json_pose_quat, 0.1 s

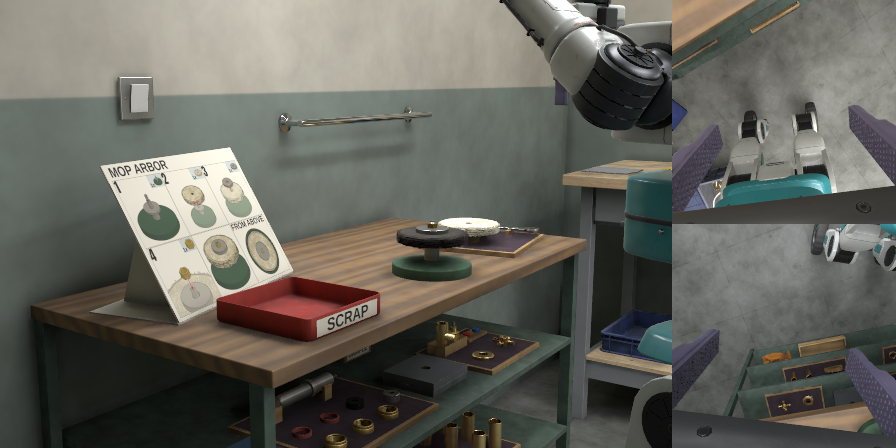R 262 -354 1200, 0 0 -100, 0 100 0, 128. L 365 -75 1193, 0 0 -100, 0 -100 0, 128. Base. Camera -675 1145 1227, 83 -53 -17, -54 -84 -1
{"right": {"position": [0.262, -0.354, 1.200], "rotation": [0.001, 0.000, 1.000, 0.001], "gripper": 0.128}, "left": {"position": [0.365, -0.075, 1.193], "rotation": [0.001, -1.000, 0.000, 0.000], "gripper": 0.128}, "base": [0.000, 0.000, 0.000]}

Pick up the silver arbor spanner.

{"right": {"position": [0.263, -0.353, 1.200], "rotation": [0.000, 0.000, 1.000, 0.000]}, "left": {"position": [0.365, -0.074, 1.192], "rotation": [0.000, -1.000, 0.000, 0.000]}, "base": [0.003, 0.000, 0.008]}
